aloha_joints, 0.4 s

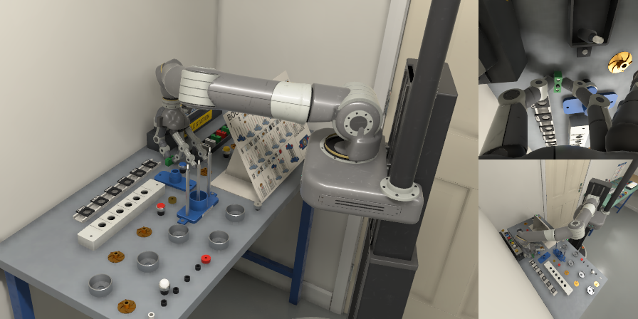R joints -8 85 -69 78 54 92 109, 616 -280 893, -3 12 -99, -91 42 8, 11, tips 0 -19 176, 30 124 157, 0 15 179, -30 125 157. Torso joints 893. Base. Camera 139 1292 1903, 13 -84 -53, -98 -19 6
[-0.135, 1.491, -1.198, 1.366, 0.949, 1.614, 1.902, 0.07, 0.000, -0.019, 0.176, 0.030, 0.124, 0.157, 0.000, 0.015, 0.179, -0.030, 0.125, 0.157, 0.893, 0.000, 0.000, 0.000]

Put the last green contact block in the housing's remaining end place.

[-0.136, 1.486, -1.199, 1.369, 0.945, 1.616, 1.900, 0.00, 0.000, -0.012, 0.173, 0.030, 0.116, 0.164, 0.000, 0.003, 0.173, -0.030, 0.116, 0.164, 0.893, 0.000, 0.000, 0.000]
